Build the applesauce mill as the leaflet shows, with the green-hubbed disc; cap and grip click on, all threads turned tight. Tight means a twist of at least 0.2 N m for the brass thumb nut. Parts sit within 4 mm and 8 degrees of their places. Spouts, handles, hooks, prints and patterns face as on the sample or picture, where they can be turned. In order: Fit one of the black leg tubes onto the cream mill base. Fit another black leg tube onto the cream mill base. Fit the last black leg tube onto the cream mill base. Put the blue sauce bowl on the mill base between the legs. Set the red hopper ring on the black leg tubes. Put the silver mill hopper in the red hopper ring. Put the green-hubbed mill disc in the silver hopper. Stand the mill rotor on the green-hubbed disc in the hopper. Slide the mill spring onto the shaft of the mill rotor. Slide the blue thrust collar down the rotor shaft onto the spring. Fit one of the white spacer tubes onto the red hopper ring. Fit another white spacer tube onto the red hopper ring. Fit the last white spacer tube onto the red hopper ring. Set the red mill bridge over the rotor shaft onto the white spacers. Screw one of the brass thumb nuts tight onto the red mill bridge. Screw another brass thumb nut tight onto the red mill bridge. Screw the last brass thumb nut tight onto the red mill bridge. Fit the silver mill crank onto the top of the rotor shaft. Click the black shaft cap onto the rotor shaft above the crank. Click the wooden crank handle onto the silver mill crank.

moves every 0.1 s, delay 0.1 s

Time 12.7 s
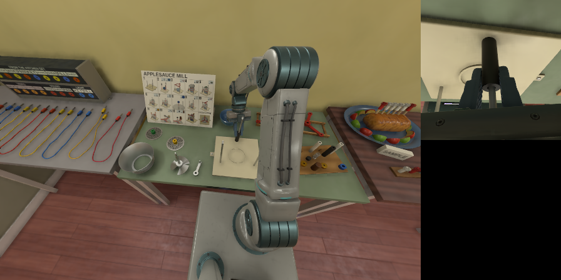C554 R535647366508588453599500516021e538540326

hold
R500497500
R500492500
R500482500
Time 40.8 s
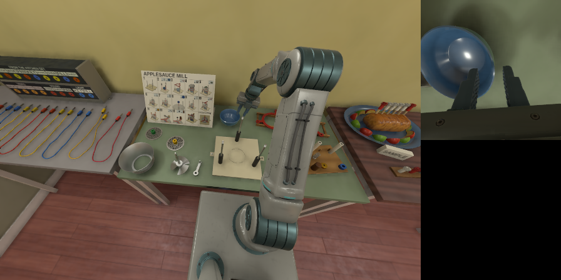C554 R542645404479598504596521483029e550541326

R498517499
R496520500
R497517500
R498510501
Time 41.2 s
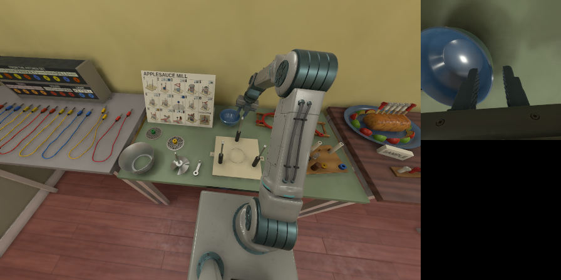C554 R541651403479598503596521482029e550543329

hold
hold
R500500500
R500500500500500500471
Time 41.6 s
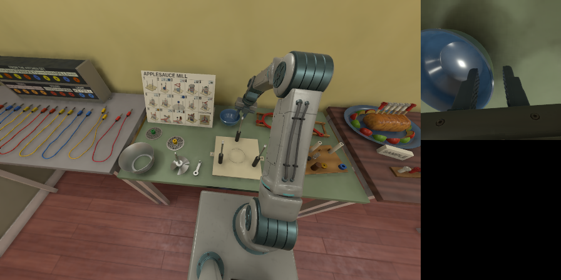C554 R540653403480598503596521482029e550544330

hold
hold
hold
hold
hold
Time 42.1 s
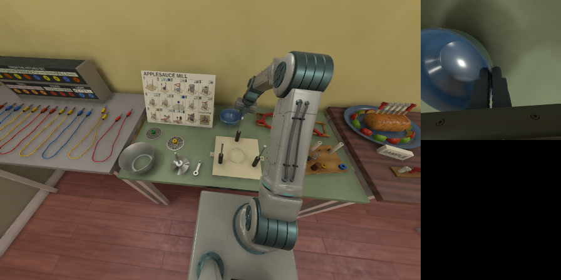C554 R540653403479598503596521483003e550544330

R500496500
R500489500
R500478500
R500468500
R501456500
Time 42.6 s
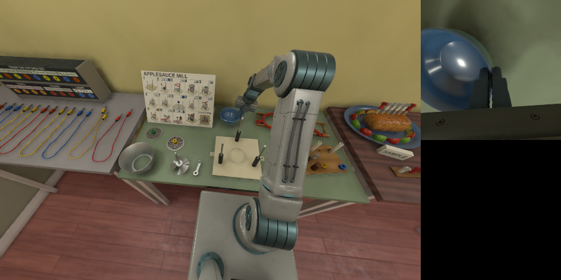C554 R540648403480598503596521483003e550541327

R500449499
R500444498500499500500
R500444496
R501445490500497500500
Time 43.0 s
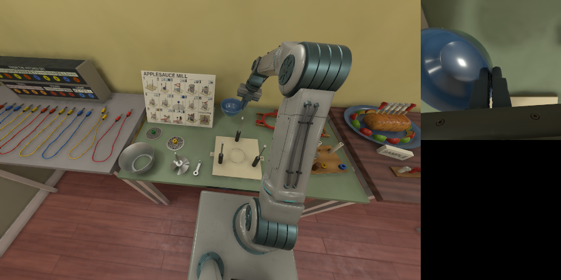C554 R540630403480598503596521483003e548536321

R502448481500494500500
R502455470500490500500
R503462461500488500500
R503471453500485500500
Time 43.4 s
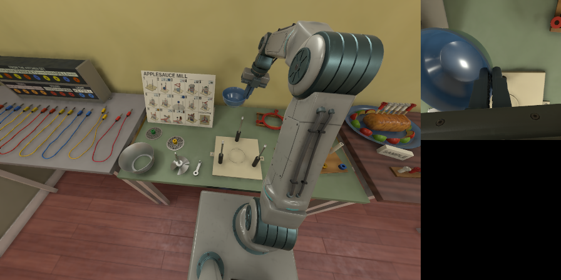C554 R541609396480598502598520491003e547529310

R504479448499484501500
R504487445499483501500
R504493444499482500500
R504502444500482500500
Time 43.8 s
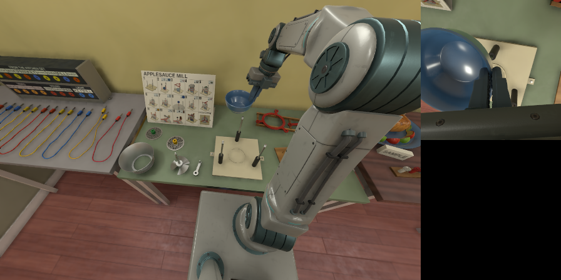C554 R543599376480598498597521513003e546521292

R504513447499483500500
R504528456499486500500
R504540467499490500500
R502550480500494500500
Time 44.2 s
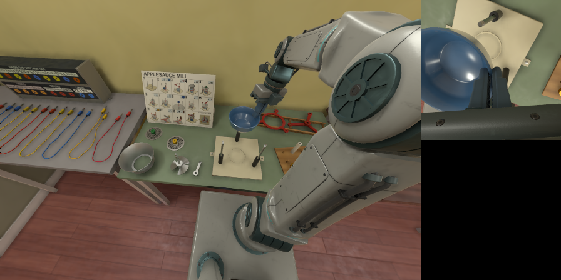C554 R544606353481598493591520537003e542518276

R501554491500497500500
R500555497
R500553500
R500546500
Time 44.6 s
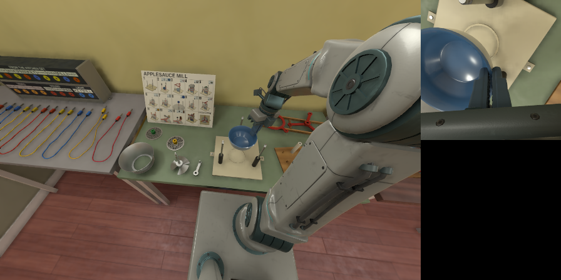C554 R545628349482598492589520540003e545519285

R500537500
R500525500
R500515500
R500507500
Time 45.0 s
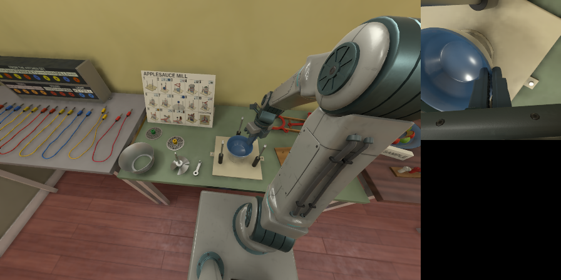C554 R545642349482598492590520540003e547522293

hold
hold
hold
R500502499500500501500
R499506499
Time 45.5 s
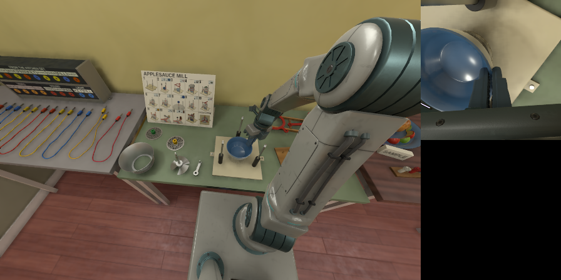C554 R545644349482598492590520540003e548522294

R499510499500500502500
R499511500
R500510499
R500508499
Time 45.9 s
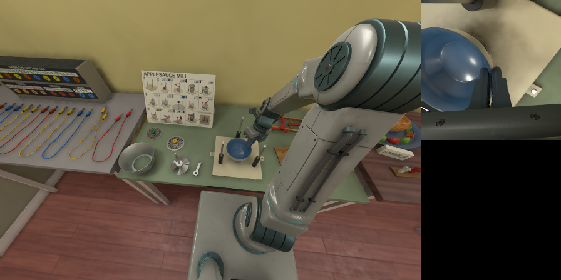C554 R545648349480598492589521540003e549523297

R500507499
R500505500
hold
hold
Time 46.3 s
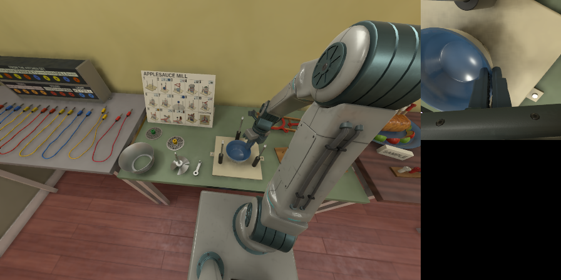C554 R545650349480598492589521540003e550524299

R500500500500500500522
hold
hold
hold
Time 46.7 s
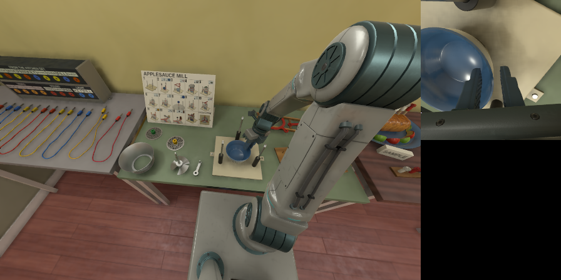C554 R545650349480598492589521540025e550524299

hold
R501495501
R503489501
R504480502
R506475503
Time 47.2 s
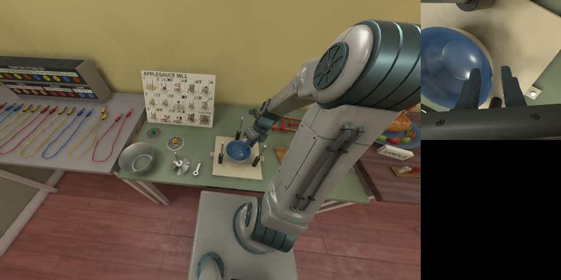C554 R545646349480598492589521540025e549523296

R512480509500501500500
R520490517500502499506
R530500527501504498500
R537505534501505496500
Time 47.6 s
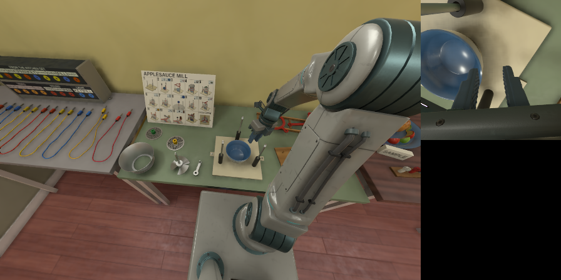C554 R551641354481598492590520538031e549522295

R542507537501505496500
R544507539501505496500
R546507539502505496500
R545507540502506496500
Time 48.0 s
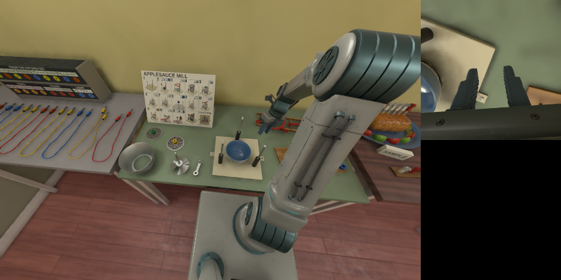C554 R568643370486599495594515532031e556528306

R545507540502506496500
R545507540502506495500
R545506539501505495500
R544506539501505495500
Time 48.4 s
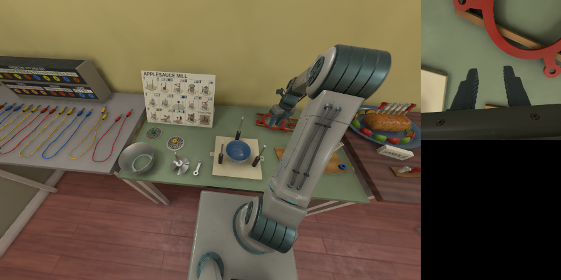C554 R589647388492600498597508524031e564540321

R544507539501505496500
R543507537501505496500
R537510532501505496500
R528513524501504497500
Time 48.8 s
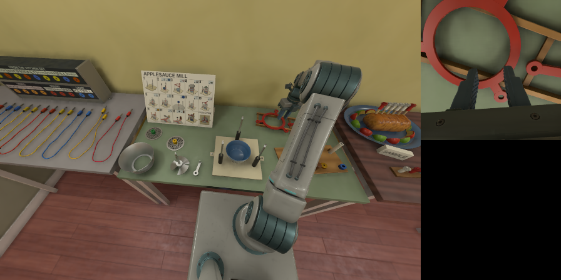C554 R606650403497600499599503517031e571553332

R515514514
R506513506501501499500
R501508502
hold
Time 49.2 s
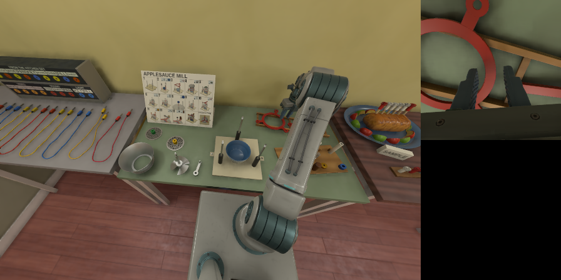C554 R610655407499600500599501515031e574559336

hold
hold
R500502499
R500505499
R500510499
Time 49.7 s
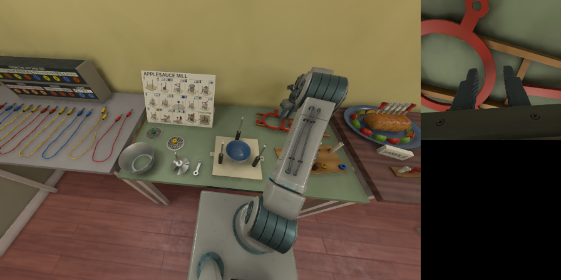C554 R610655407499600500599501515031e574559336

R499513500
R500511500
R500507500
R500503500
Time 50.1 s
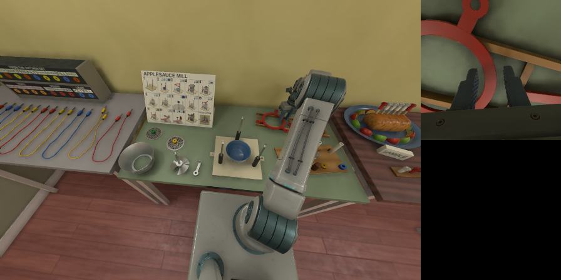C554 R610660407499600500599501515031e574561337

hold
hold
R500500500500500500469
hold
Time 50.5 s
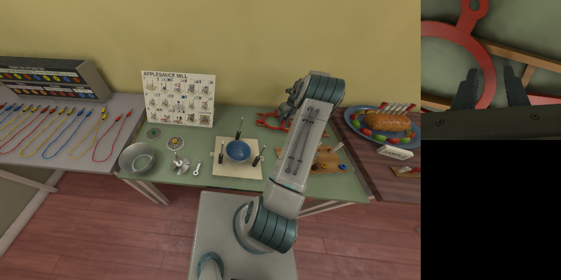C554 R610660407499600500599501515031e574561337

hold
hold
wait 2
R500495500
R500488500
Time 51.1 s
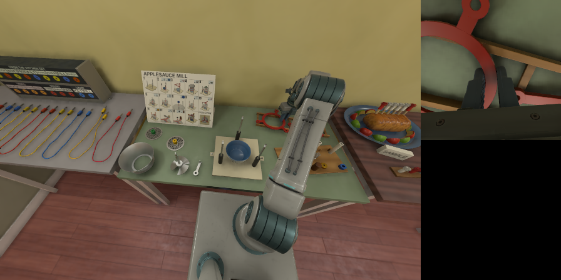C554 R610660407499600500599501515015e574561337

R500475500
R500464499
R500452499
R500445499
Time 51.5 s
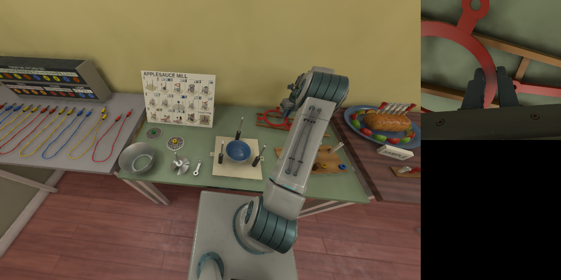C554 R610650406499600500599501515015e573556333

R498441499
R495442496500499500500
R488445490500498500500
R480449483500497500500
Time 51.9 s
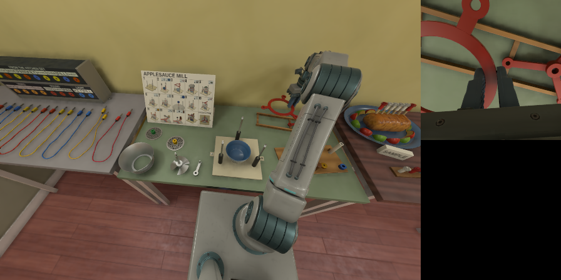C554 R609626406499600501599500516015e569547327

R471459475500495500500
R463469469500494501500
R458481464499493501500
R456489462499493501500
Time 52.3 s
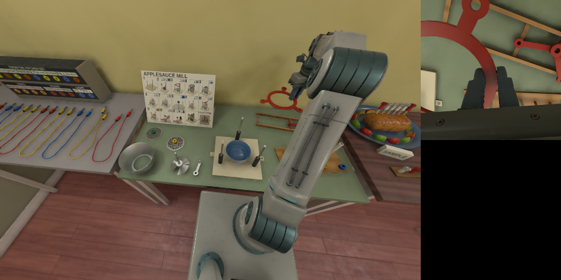C554 R596611395499600501597500523015e560533313

R456494462499493500500
R455495462500493500500
R455496462500493501500
R455496461499493501500
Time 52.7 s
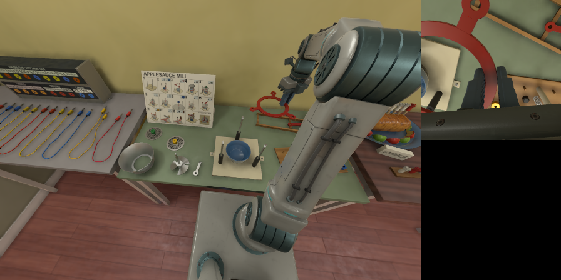C554 R581608381500600501595500531015e553525301

R456496461499493501500
R455496462499493501500
R456496462500493501500
R458497464499493500500
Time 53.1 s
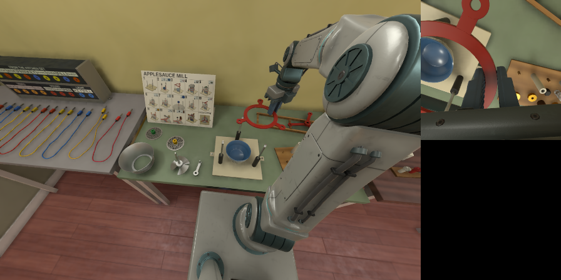C554 R563607365500600501591500541015e545519284

R464501470499494500500
R473506477499496501500
R485510487500498501500
R493510494
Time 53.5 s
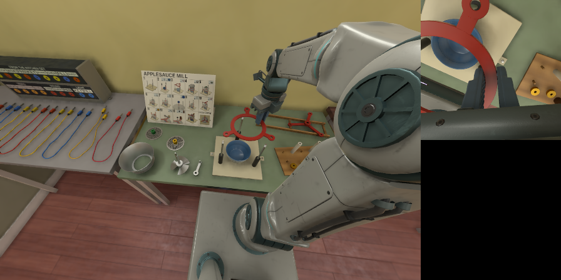C554 R547608352500600500588500548015e540517269

R498507499
hold
hold
hold
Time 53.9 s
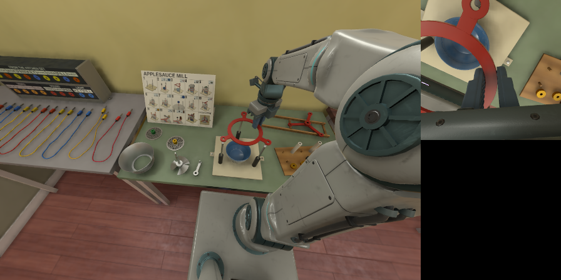C554 R546611351500600500587500549015e540517270

R500503501499500501500
R500507501
R500509501499501501500
R500508500
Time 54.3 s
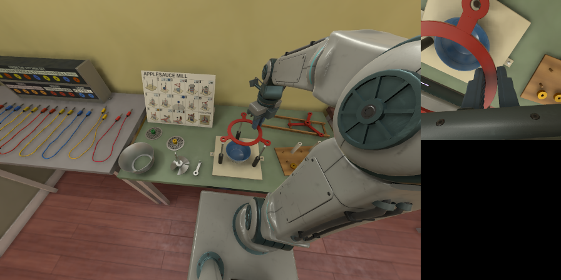C554 R546613351499600499587501549015e540517271

R500508500
R500509500
R500509500
R500508500
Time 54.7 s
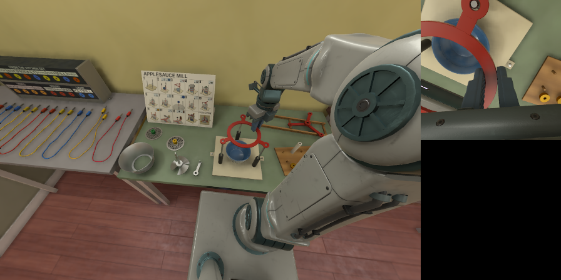C554 R546617351499600499588501548015e541517274

R500506500
R500505500
hold
hold
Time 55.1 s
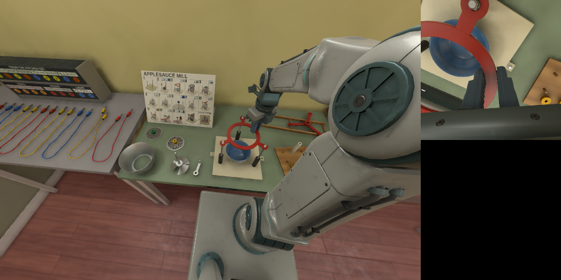C554 R546619351499600500588501548015e541517274

hold
R500499500498500500500
R501499500497500500500
R501499501497500500500
R502499502498500500500
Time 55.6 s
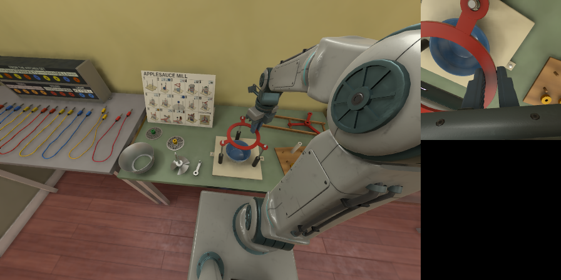C554 R546619351499600497588502548015e541518276

R501499501
hold
R500498500
R499498500
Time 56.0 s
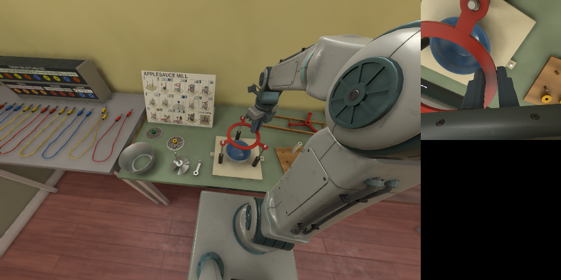C554 R546619351499600496588503548015e541518277

R498499499
R497500499499500500500
hold
hold
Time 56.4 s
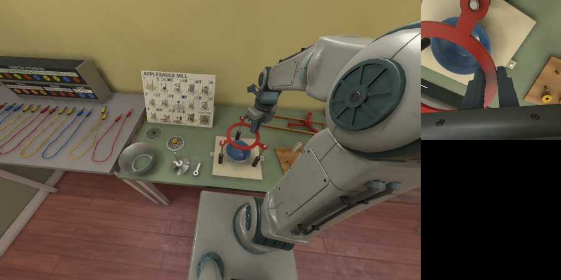C554 R546619351499600496588503548015e541518276

R500500500
R501501500
hold
hold
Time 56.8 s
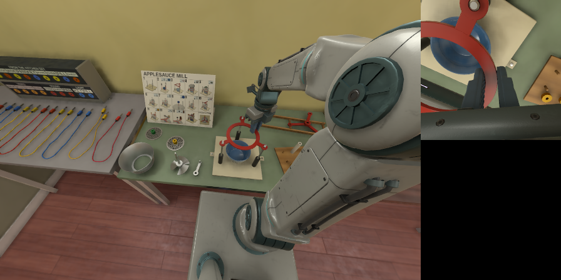C554 R546619351499600495588503548015e541518277

hold
R500499501499500500500
R499498502498500500500
R499498502498500500500
R499498502498500500500
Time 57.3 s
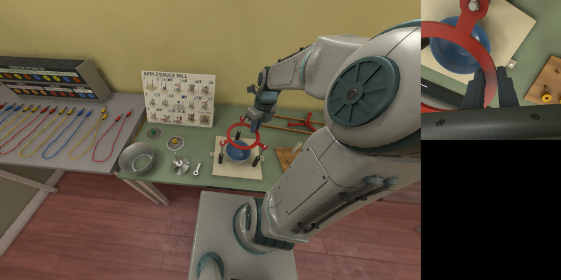C554 R546619351500600493588503548015e541518278

hold
hold
R500499501
R500499500
R501499499
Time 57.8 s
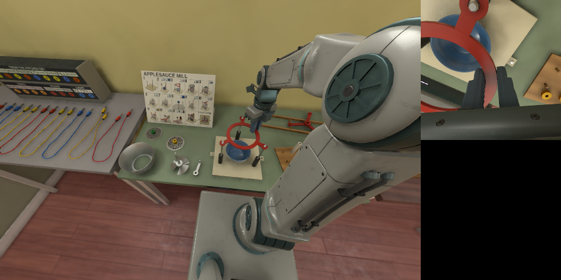C554 R546619351500600492588504548015e541518279

hold
R501499499
hold
R500500500
R499501501
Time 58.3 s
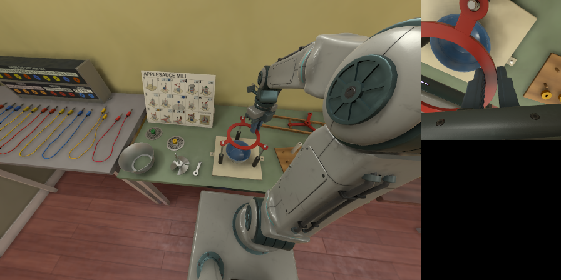C554 R546619351500600492588504548015e541518278

hold
hold
hold
R500496500
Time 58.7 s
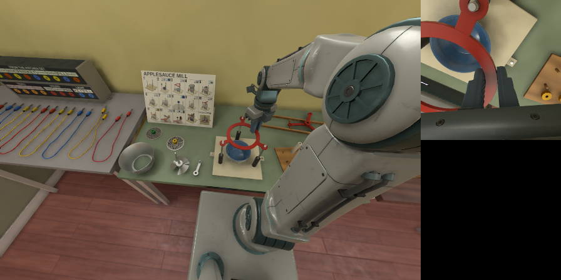C554 R546619351500600492588504548015e541518279

R500492499499500500500
R500485499498501499500
R500481499
R500483499498501500500
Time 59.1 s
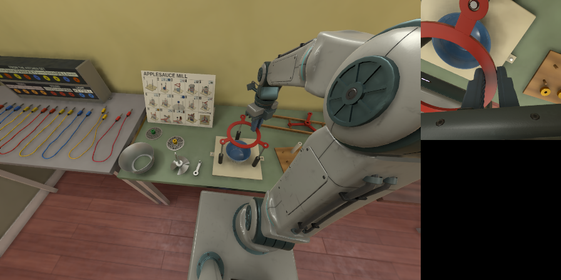C554 R546615351501600491588503547015e541518277

R500488499
R501494500
R500497500
hold
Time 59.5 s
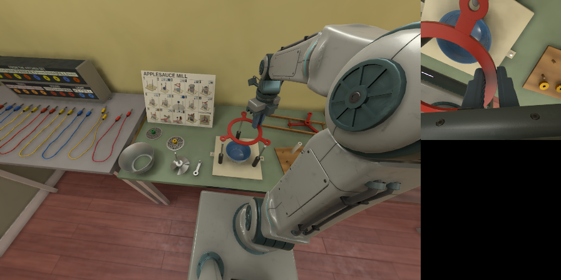C554 R546611351501599489588504547015e541518276

hold
R500503500499499500500
R500506500498499500500
R500509501
R500509500
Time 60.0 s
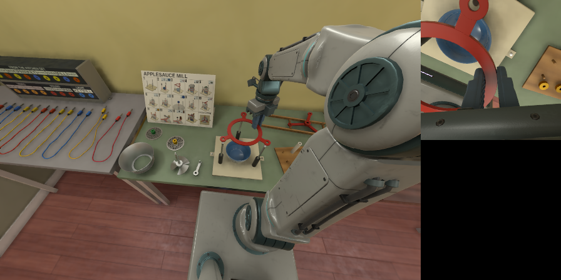C554 R546612351501599488588504548015e541518277

R500509500
R500508500
R500508500
R500507500
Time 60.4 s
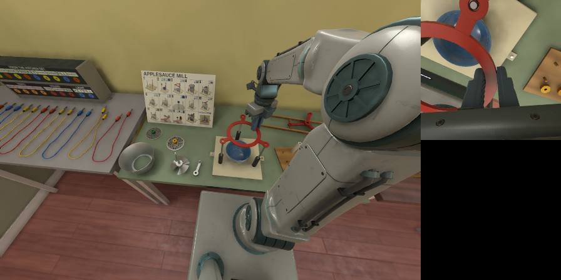C554 R546617351501599488588505548015e541518280

R500506500
R500505500
hold
R500501500
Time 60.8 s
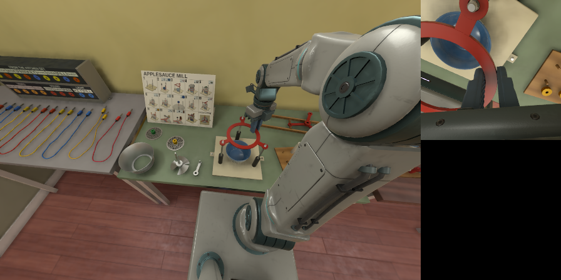C554 R546619351501599488588505548015e542518281

hold
hold
R500503500
R500508500
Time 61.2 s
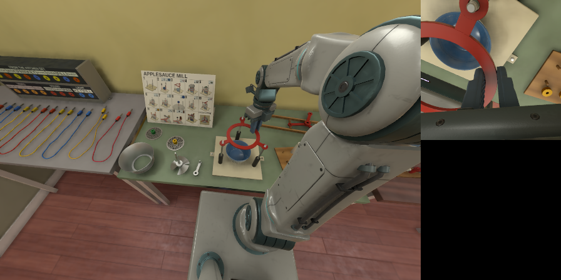C554 R546619351501599488588505548015e542518281

R500516500
R500522500
R500526499
R500528499
